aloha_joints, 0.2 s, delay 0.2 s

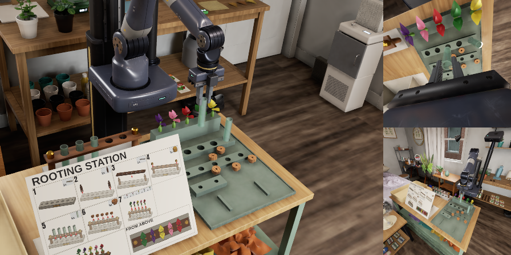R joints -8 26 85 0 69 7, 491 61 219, 0 1 -100, -1 100 1, 24. Torso joints 477. Base. Camera 1536 -715 1019, -67 47 -58, 53 85 8
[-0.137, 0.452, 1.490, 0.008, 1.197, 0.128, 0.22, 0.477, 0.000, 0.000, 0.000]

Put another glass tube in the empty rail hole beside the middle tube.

[0.079, 0.364, 1.540, 0.005, 1.250, -0.086, 0.00, 0.477, 0.000, 0.000, 0.000]
